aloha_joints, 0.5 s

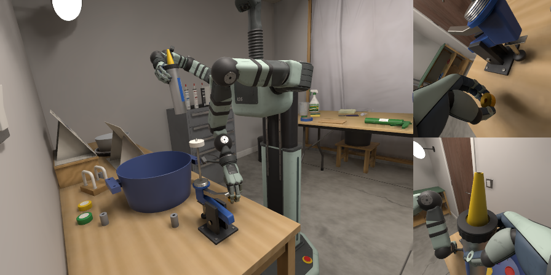R joints 165 62 34 114 17 -49 -13, 402 -152 482, -39 66 -64, 87 50 -1, 46, tips 13 9 104, 17 68 105, 3 68 106, -11 64 102. L joints 103 -10 32 110 66 4 92, 388 172 43, -1 1 -100, -35 -94 0, 18, tips 12 -24 104, 20 -56 106, 4 -53 105, -8 -36 47. Torso joints 761. Base. Camera 801 684 433, -53 -82 -24, -82 56 -10
[1.791, -0.168, 0.558, 1.922, 1.158, 0.074, 1.607, 0.22, 0.012, -0.024, 0.104, 0.020, -0.056, 0.106, 0.004, -0.053, 0.105, -0.008, -0.036, 0.047, 2.883, 1.084, 0.587, 1.988, 0.291, -0.848, -0.221, 0.57, 0.013, 0.009, 0.104, 0.017, 0.068, 0.105, 0.003, 0.068, 0.106, -0.011, 0.064, 0.102, 0.761, 0.000, 0.000, 0.000]

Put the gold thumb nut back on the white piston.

[1.854, -0.153, 0.588, 1.975, 1.170, 0.044, 1.611, 0.04, 0.014, -0.045, 0.097, 0.019, -0.043, 0.102, 0.004, -0.046, 0.102, -0.008, -0.036, 0.047, 2.884, 1.084, 0.587, 1.986, 0.291, -0.849, -0.220, 0.39, 0.013, 0.032, 0.100, 0.018, 0.056, 0.104, 0.003, 0.060, 0.103, -0.011, 0.060, 0.101, 0.761, 0.000, 0.000, 0.000]
